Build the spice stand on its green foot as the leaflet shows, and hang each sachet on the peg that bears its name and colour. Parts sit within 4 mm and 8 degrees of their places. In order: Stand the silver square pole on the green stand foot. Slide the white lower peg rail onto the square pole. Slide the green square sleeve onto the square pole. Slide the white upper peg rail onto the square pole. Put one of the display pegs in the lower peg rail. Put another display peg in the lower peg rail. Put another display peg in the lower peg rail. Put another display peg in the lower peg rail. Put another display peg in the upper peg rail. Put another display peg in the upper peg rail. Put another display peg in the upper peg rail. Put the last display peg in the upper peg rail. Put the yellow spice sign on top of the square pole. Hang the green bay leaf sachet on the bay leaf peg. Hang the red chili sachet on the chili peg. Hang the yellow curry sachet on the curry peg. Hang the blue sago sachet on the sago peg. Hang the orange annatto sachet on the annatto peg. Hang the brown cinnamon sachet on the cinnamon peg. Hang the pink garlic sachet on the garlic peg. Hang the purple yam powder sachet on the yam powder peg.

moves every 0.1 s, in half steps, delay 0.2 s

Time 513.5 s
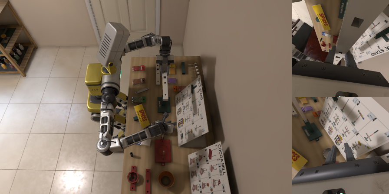C557 R531798392554566552583466457026e433776347 L521768463499582442600501498030e500767549

L500540500
L500556500
L499568501
L499572501
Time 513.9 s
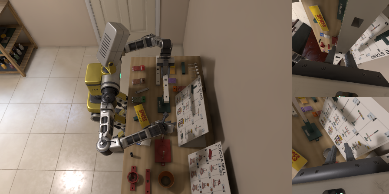C557 R531798392554566553584466457026e433776347 L522776463499581442600500498030e500773552

L500572500
L500574500
L500574500
L500574500
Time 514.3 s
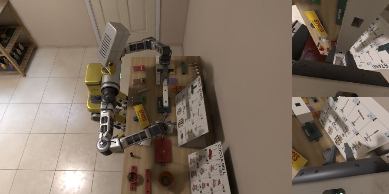C557 R531798392554566553584466457026e433776347 L522792463499581442600500498030e499784555

L500574500e490534515
L500572503
L499568501
L500556500
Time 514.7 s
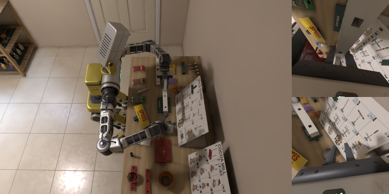C557 R531798392554566553584466457026e433776347 L522809464499581442600500498030e497792558

L500544500
L500530500
L499520501
hold
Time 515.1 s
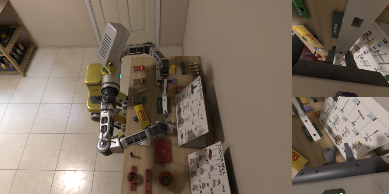C557 R531798392554566552584466457026e433776347 L522821464499581442600500498030e495798559

L500502500
hold
hold
L500500500501500501514
hold
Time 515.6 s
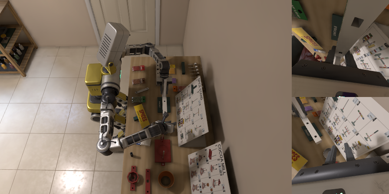C557 R531798392554566553584466457026e433776347 L521823464499581442600500498030e494799559

L500500500500500500500
hold
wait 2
L500490508
L501478518
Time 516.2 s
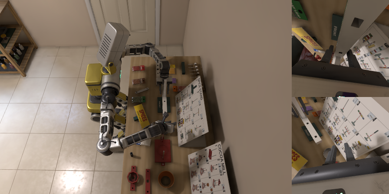C557 R531798392554566552584466457026e433776347 L521823463499581442600500498044e495798559

L504460533503500500500
L509450547508500500500
L525456565518502499500
L543472578528502497500
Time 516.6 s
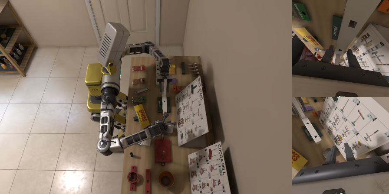C557 R531798392554566553584466457026e433776347 L522816469499582443600500498044e494794563

L556492583535500499500
L560510581537500500500
L560526578535500499500
L561538577537500498500
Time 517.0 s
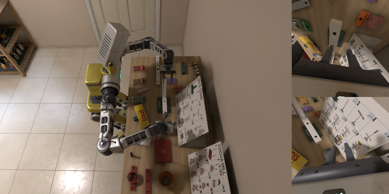C557 R531798392554566552583465457026e433776347 L532812486499593463600500498044e496785563

L559546574537500498500
L554550573537500498500e507486485
L554550573537502498500
L556548574537502498500
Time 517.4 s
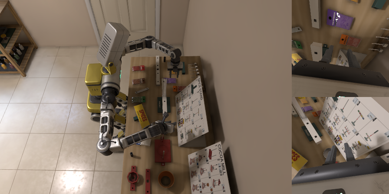C557 R531798392554566552583466457026e433777347 L545821503500599489600500497044e497782560

L553542577537500498500
L553538583537500498500
L553530585537500498500
L551524584535500499500
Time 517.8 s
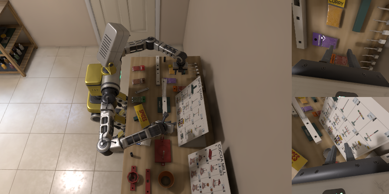C557 R531798392554566552583465457026e433777347 L557830520501598518600500497044e500781554

L542520580533502499500
L530520574528502497500
L516518554521502499500
L507514533513500499500
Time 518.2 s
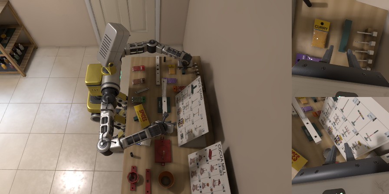C557 R531798392554566552583466457026e433777347 L567836539501591542600501496044e501782547

L503506514507500499500
hold
hold
L501512499e497498497
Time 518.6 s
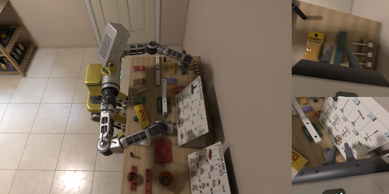C557 R531798392554566552584466457026e433777347 L568838545502587550600501496044e501783546

L501526499
L501538499
L501542499
L500534500
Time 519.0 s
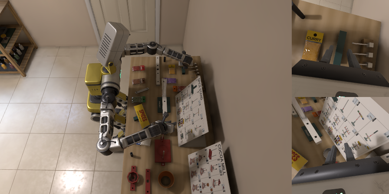C557 R531798392554566553583465457026e433776347 L569842545502587550600500496044e501785544

L500528500
hold
L500504500
hold
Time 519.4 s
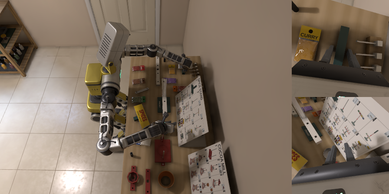C557 R531798392554566552583466457026e433776347 L569849545502587550600501496044e501788542

L500500500499500499460
L500500500500500500460
L500500500500500500460
L500500500500502500490
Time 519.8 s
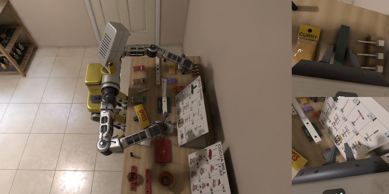C557 R531798392554566552583466457026e433776347 L569849545502587550600500496027e501788543

L500500500500500500490
L500500500500500500490
hold
hold
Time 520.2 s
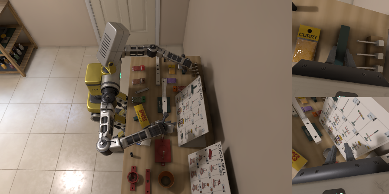C557 R531798392554566552583466457026e433776347 L569849545502587550600500496026e501788543

hold
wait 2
L500488500
L500470500
L497444494497500500500
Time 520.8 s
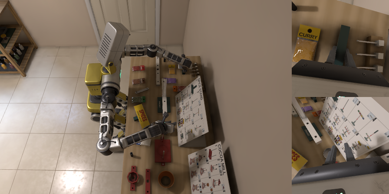C557 R531798392554566552584466457026e433776347 L569848545502587550600500495026e501788544

L493426487492500500500
L482420467480498500500
L472424449470498501500e492458541
L464434437465500501500
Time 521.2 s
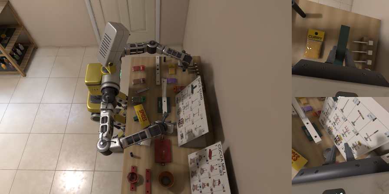C557 R531798392554566553584466457026e433776347 L567833541503590543600499495026e501781550

L460442430463500502500
L458444429463500502500
L458442429463498502500
L460438433462498501500
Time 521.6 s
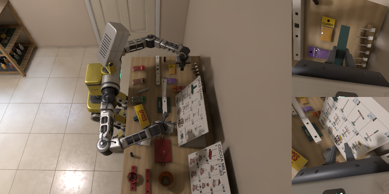C557 R531798392554566553584466457026e433776347 L558819527502599517600498495026e498775558

L460434439460500502500
L461428443462500504500
L462424447463500502500e493488515
L464422454463500502500e490486518
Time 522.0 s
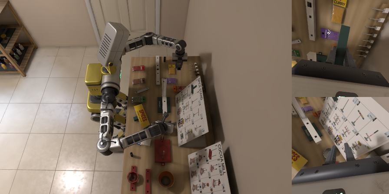C557 R531798392554566553584466457026e433776347 L550804513501599488600499497026e496774563

L465418456463500502500e490486518
Re500494500 L465418453463498502500
L465420450462498501500
L467424446462500501500
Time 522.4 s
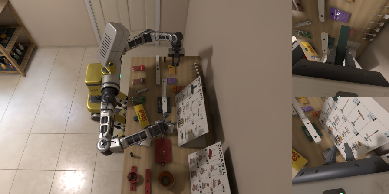C557 R531798392554566553583465457026e433776347 L543788504500593464600499497026e495771565

L465424442463500502500
L465430433463500502500
L468434428463500502500e506504489
L470440423463500502500e506502489
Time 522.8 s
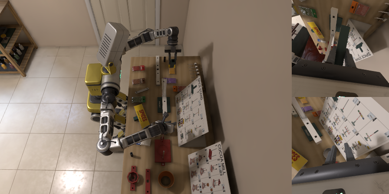C557 R531798392554566552584466457026e433776347 L534770489499577437600499498026e495772565

L470444420465500501500e507508485
L470446415465500501500
L470448412469500500500
L473456418480500500500
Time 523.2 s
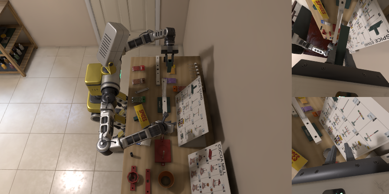C557 R531798392554566552584466457026e433776347 L527757471499557418600500498026e497773561

L477466428
L488484450497500500500
L495498472
hold
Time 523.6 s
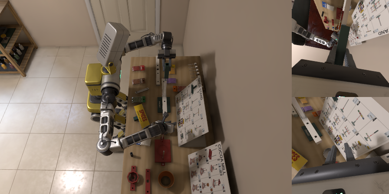C557 R531798392554566552583466457026e433776347 L522749456498550413600500498026e500771552

L500500497
L500500500
hold
hold
L497508500
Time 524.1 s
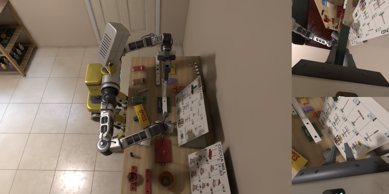C557 R531798392554566553584466457026e433776347 L522750454498549413600500498026e500771551

L494516500
L497520500
L500520500500502500500
L500524500
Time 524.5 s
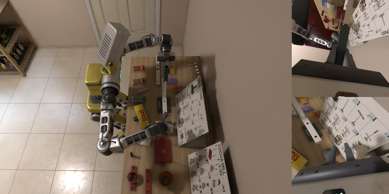C557 R531798392554566553584466457026e433776347 L521753454499549413600500498026e500773552

L500532500
L501548501e496524516
L500562500
L499568501
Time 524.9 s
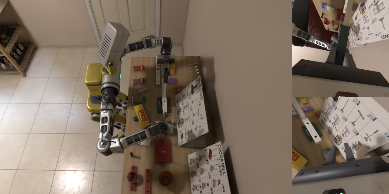C557 R531798392554566553584466457026e433776347 L521760454498549413600500497026e499778554

L499568501
L500568500
L500570500
L500570500
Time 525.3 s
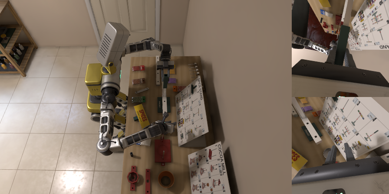C557 R531798392554566553584466457026e433776347 L521776454498549413600500497026e498788558

L500568500
L500568500
L499564499e487530510
L500552500
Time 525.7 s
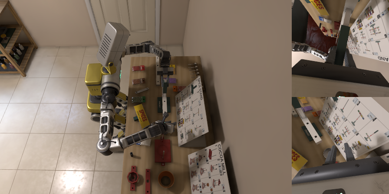C557 R531798392554566553584466457026e433776347 L521791454498549413600500497026e495797560

L501536501
L500526500
L499518499
hold
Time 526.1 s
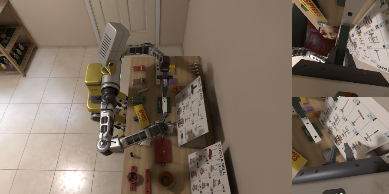C557 R531798392554566552584466457026e433776347 L521800454498549413600500497026e492801561

L499502501
hold
L500500500501500501500
hold
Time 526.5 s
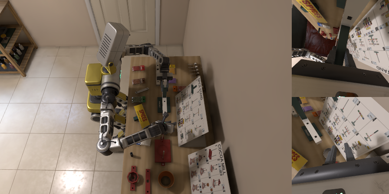C557 R531798392554566552583465457026e433776347 L521801454498549413600500498026e492802562

L500502500500500500519
hold
L500500500
hold
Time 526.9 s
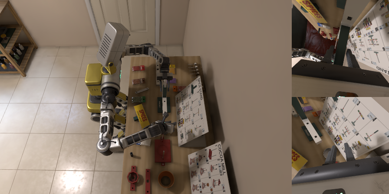C557 R531798392554566553584466457026e433776347 L521801454498549413600500498045e492802562

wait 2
L500494511
L501486524
L501478544
L499478562503500500500
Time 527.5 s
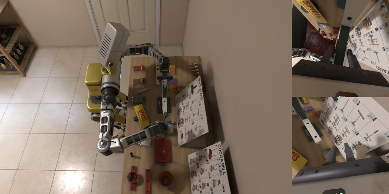C557 R531798392554566553584466457026e433776347 L521800456498549413600500498045e492802563

L496498579508500500500
L493522590514500500500
L490542593520500500500
L490552593523500500500e455490557
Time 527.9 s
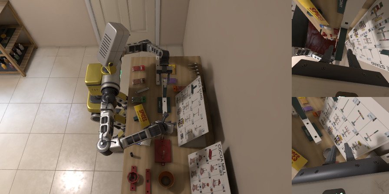C557 R531798392554566553584466457026e433776347 L521799471498553415600500498045e485800575

L489556592523500500500e453486557
L490554593523500500500
L490550596523502500500
L492548597524502499500
